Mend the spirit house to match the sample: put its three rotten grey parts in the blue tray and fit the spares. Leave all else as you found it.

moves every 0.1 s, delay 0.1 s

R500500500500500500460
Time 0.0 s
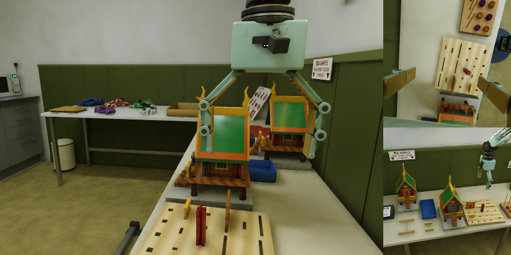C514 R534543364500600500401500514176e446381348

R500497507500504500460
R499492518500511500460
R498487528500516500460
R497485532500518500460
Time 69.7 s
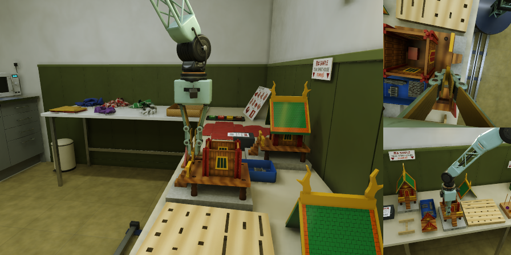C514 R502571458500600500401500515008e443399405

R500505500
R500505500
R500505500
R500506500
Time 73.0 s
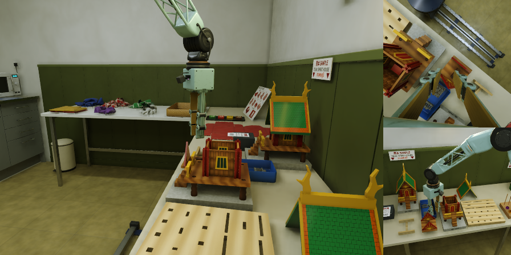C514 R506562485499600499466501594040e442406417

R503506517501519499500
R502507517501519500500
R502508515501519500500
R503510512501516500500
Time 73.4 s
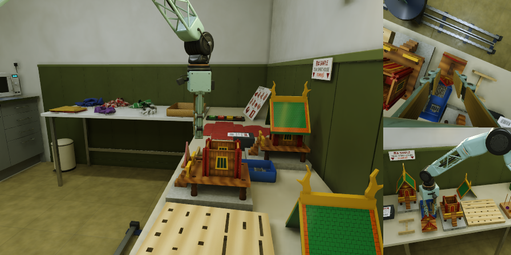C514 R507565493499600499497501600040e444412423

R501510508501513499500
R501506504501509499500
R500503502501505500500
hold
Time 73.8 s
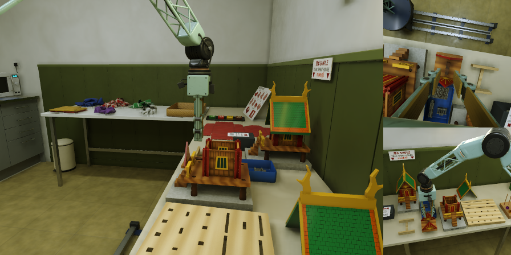C514 R508568496500600500515500599040e445414425

hold
hold
hold
R500512500500500499500
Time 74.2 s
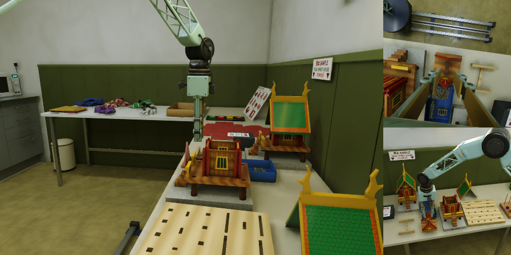C514 R508568496499600500515500599040e445414425

R501524499
R501535500
R500536500
R499535500
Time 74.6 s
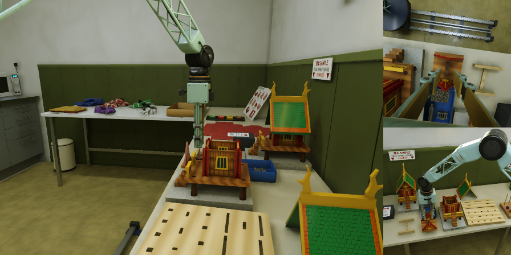C514 R508577496500600500515500599040e447418427

R500533500
R500524500
R500516500500500500460
R500507500
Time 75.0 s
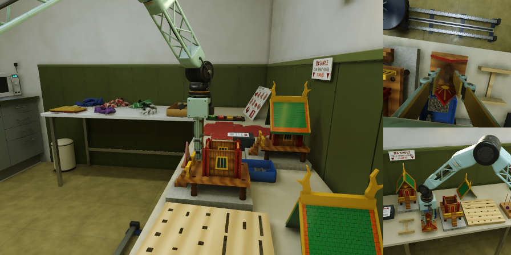C514 R508591496500600500515500599040e451426432

hold
R500501500
hold
hold
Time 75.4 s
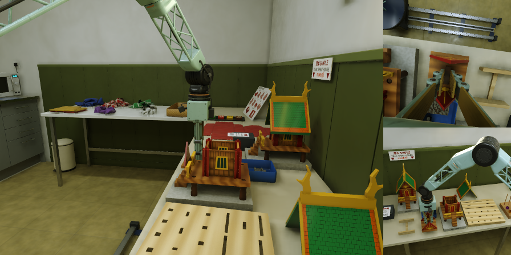C514 R508592496500600500515500599015e451427432

hold
hold
R500486500
R500471500
R500454498
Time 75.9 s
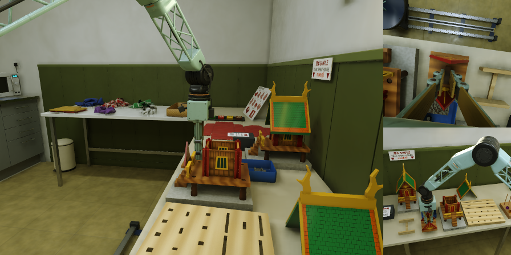C514 R508589496500600500515500599015e450423430

R501449497
R502447493
R504447488
R507451480
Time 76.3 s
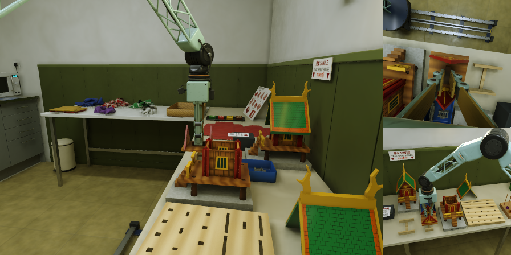C514 R508568494501600501515499599015e444411422

R509455473
R511463465
R513470458499500500500
R515480453
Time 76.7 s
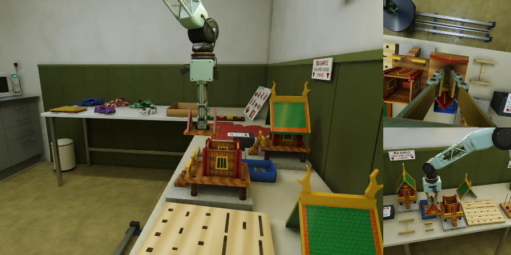C514 R513551482500600501515499599015e442401409

R516487451
R517493450
R517495449
R516499449
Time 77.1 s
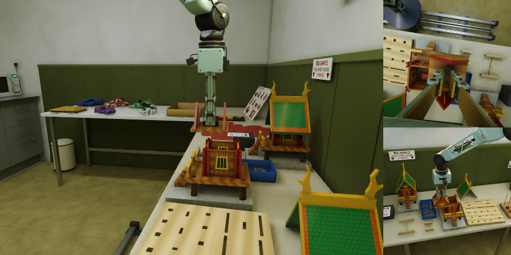C514 R519545462500600501515499599015e444394397

R515502452
R512506463
R509509474
R504511487
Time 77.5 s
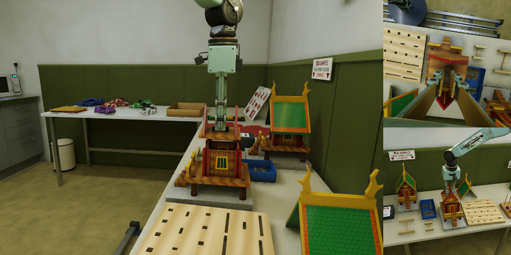C514 R525546445500600502515498599015e446392389

R502511495
R500509500
R500505501
hold
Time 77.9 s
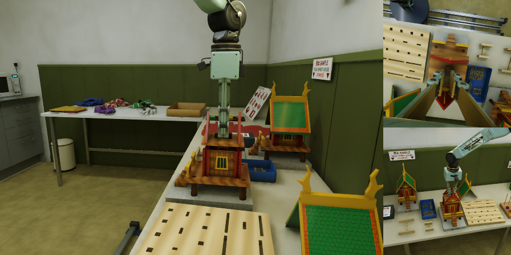C514 R526551442500600500515500599015e448394389

hold
hold
hold
R500501500
R500503500500499501500
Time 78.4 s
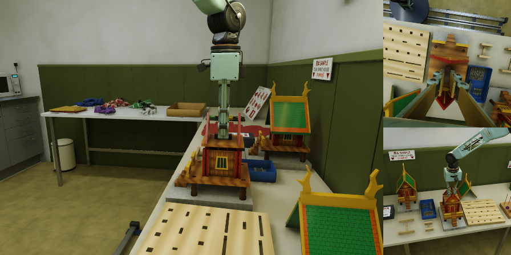C514 R526551442500600500515500599015e448394390

R500504500
R500504500
R499504500
R500503500
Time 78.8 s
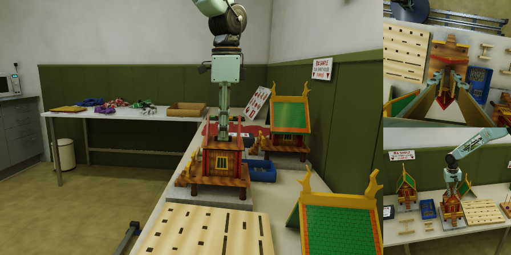C514 R526553442499600500514500599015e450395390

hold
R500500500500500500525
hold
hold
hold
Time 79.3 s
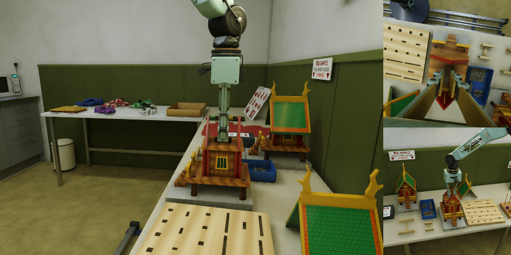C514 R526554442500600500514500599016e450395390

hold
hold
hold
hold
R500486500
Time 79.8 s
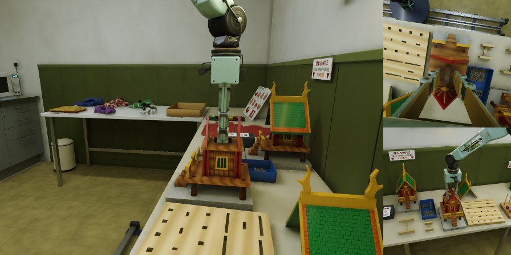C514 R526554442500600500514500599040e450395390

R500470500
R500455499
R501450498
R505447494
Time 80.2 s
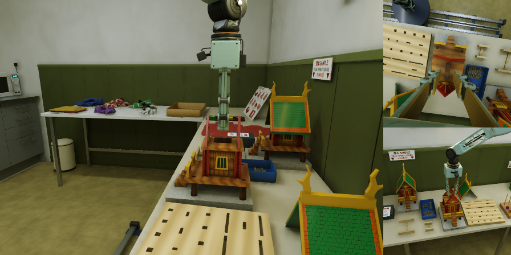C514 R526538442500600500514500599040e443389386

R508448489
R517457480
R523467471
R529483463
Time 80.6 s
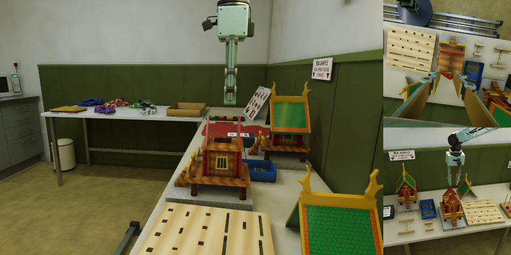C514 R533519434500600500514500599040e440385378

R533498460
R534512459
R533519458
R532522459
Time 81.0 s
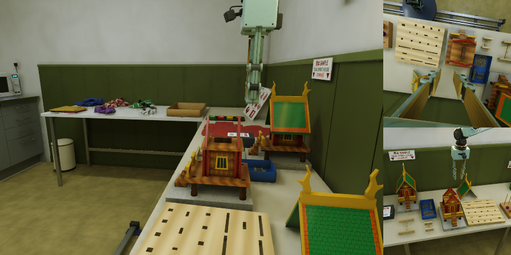C514 R546521417499600501514499599040e449388372

R532523460
R532523461
R531523461
R531524461
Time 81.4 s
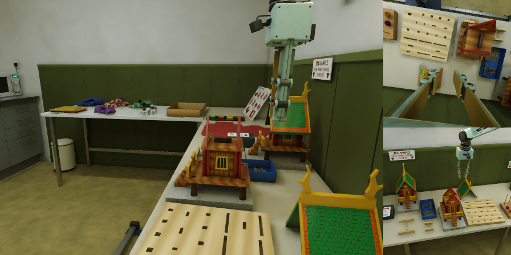C514 R560530401498600501514499599040e461394366

R531524461
R531523461
R531523461
R530522463
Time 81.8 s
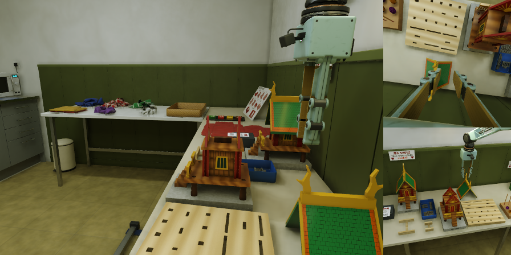C514 R573540385498600501514500599040e472402359

R526520467
R519515476
R512508485
R506504493
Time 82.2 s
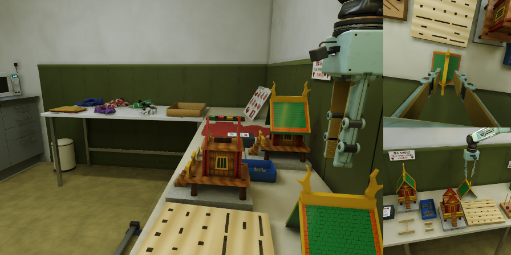C514 R581546375498600501514499599040e478407355

R503503497
hold
hold
hold
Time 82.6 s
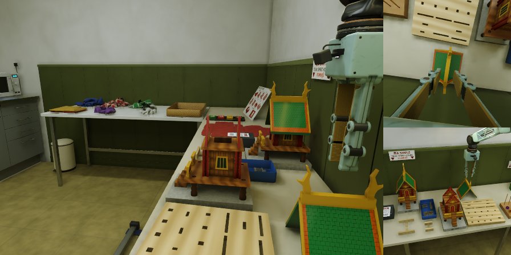C514 R582547374499600500514500599040e479408354

R500511500500501499500
R500523500
R501534501
R501535501
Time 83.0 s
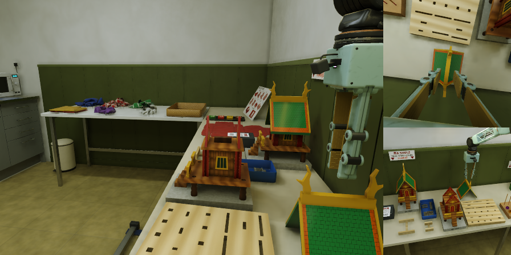C514 R582555374500600500515500599040e482411355

R500536500
R500533500
R500524500
R500515500500500499460
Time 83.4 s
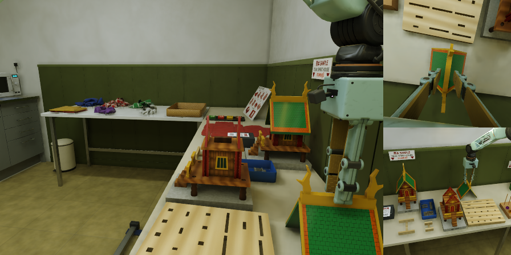C514 R582568374500600500515500599040e487417356

R499507500
R499503500
R500501500
hold
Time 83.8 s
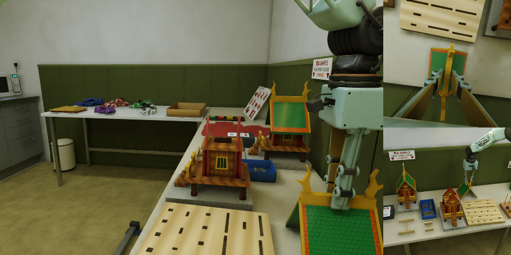C514 R582571374500600500515500599017e487417356

hold
hold
hold
R500484500
R500468500
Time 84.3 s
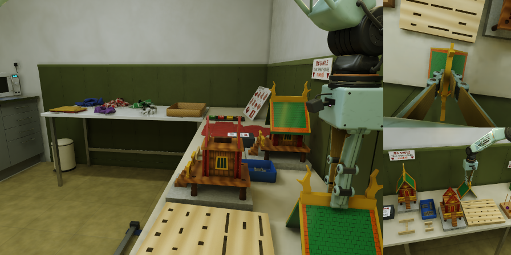C514 R582570374500600500515500599015e487418356

R500451500
R500446500
R500442500
R500441500
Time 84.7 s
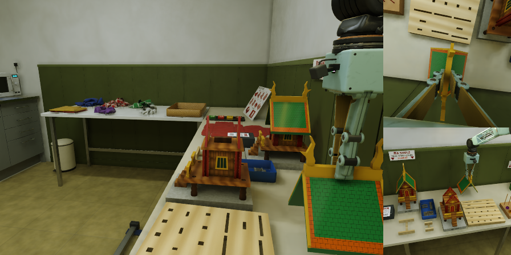C514 R582547374501600500515500599015e479408354

R499444501
R497444503
R494444507
R491446512
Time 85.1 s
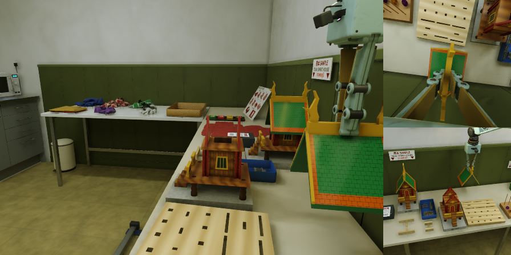C514 R581523375501600500515500599015e471400353

R485451520
R480456527
R474462532
R471469537
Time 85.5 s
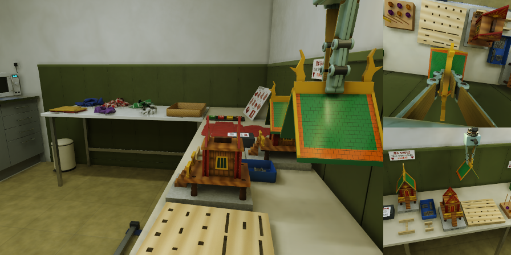C514 R573505385501600500515500599015e460392357

R468478540
R467485542
R465490543501500501500
R465492544
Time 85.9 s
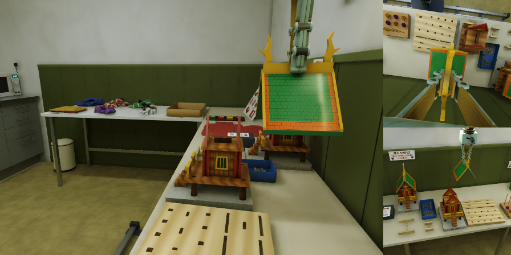C514 R559497402502600499515500599015e449386363

R465494544
R465495544
R465498544
R464501544
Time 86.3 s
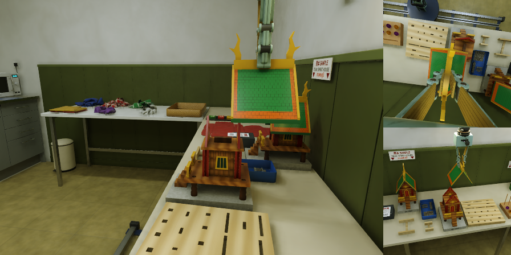C514 R544495420502600499515500599015e440382370

R466511543
R468520541
R473532534
R479540527
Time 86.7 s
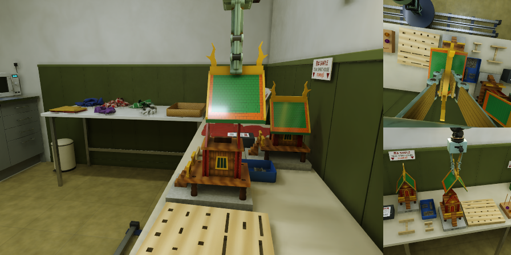C514 R531501436502600499515501599015e435381376

R487546517
R493545509
R498535503
R500521500
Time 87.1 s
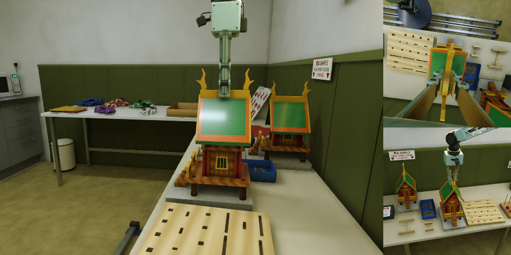C514 R526520442501600500515500599015e437384382

R500510499
R500505499
hold
hold
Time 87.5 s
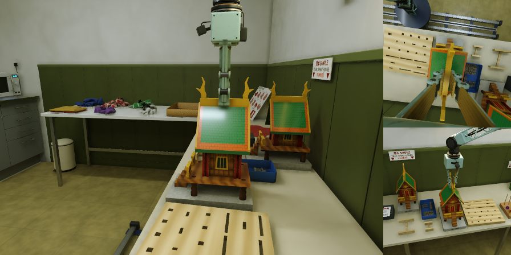C514 R526525442501600500515500599015e439385383

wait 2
R499500500
R499501500
R499502500
R500503500
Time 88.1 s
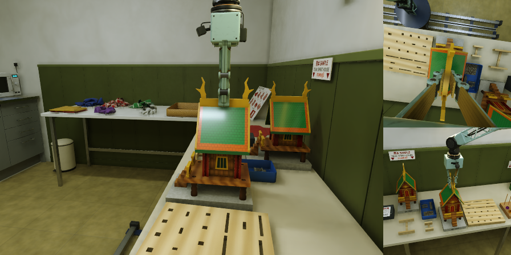C514 R526525442501600500515500599015e439385383

R500504500
R500505500
R500504500
R500504500
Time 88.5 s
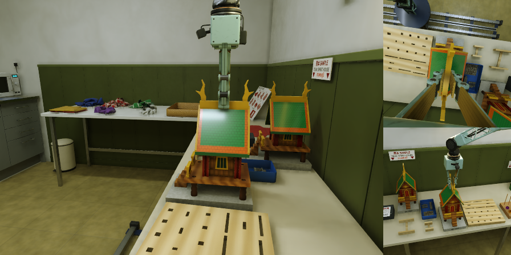C514 R526527442501600500515500599015e440386384

R500504499
R500504500
R500504500
R499504500
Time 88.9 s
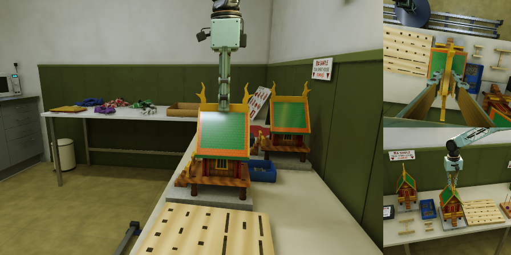C514 R526529442501600500515500599015e440386384

R499504500
R500503500
R500502500
R500502500500500500524
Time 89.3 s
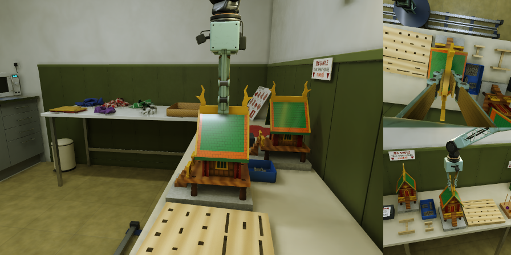C514 R526531442501600500515500599015e441387385

hold
hold
hold
hold
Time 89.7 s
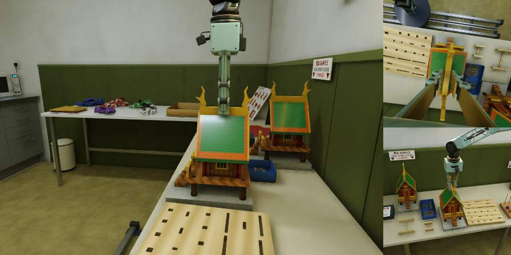C514 R526531442501600500515500599034e441387385

hold
hold
hold
R500487500
R500473500500500500540
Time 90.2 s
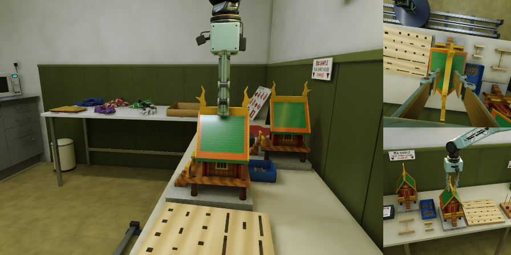C514 R526530442501600500515500599039e440387384

R500458499500500500540
R500453500500500500540
R500450500499500500540
R500450500499500500539
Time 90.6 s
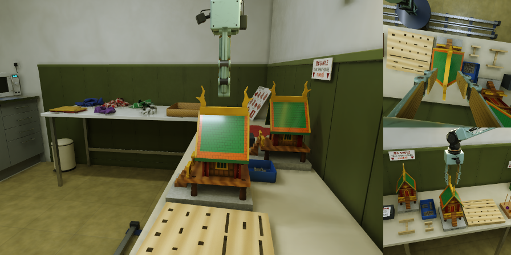C514 R526511442502600500515499599075e434382380

R500453500
R500459500500500501500
R500469500
R501481500
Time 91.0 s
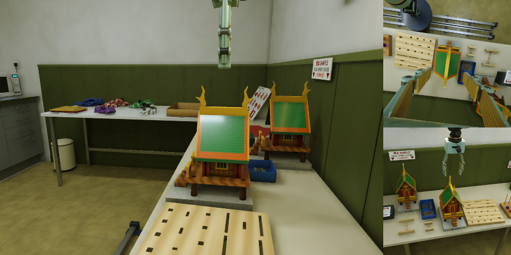C514 R526495442502600500515499599100e431379378

R501492500
hold
hold
hold
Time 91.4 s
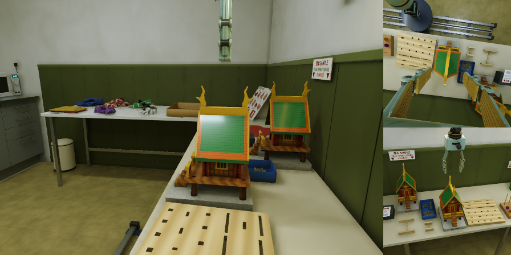C514 R526491442501600500515500599100e430379377

hold
hold
hold
hold
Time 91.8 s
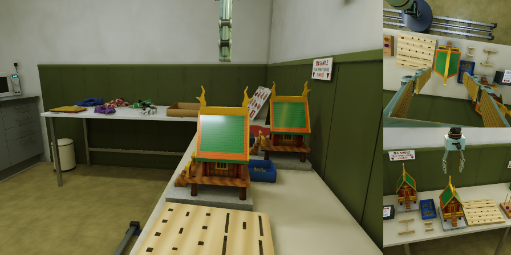C514 R526491442501600500515500599100e430379377

hold
hold
hold
hold
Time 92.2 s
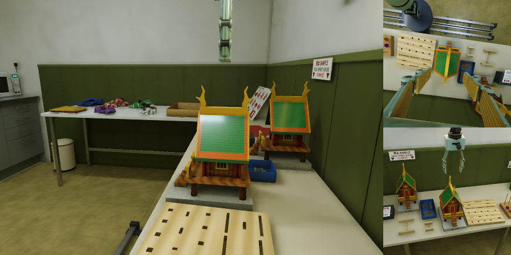C514 R526491442501600500515500599100e430379377

done
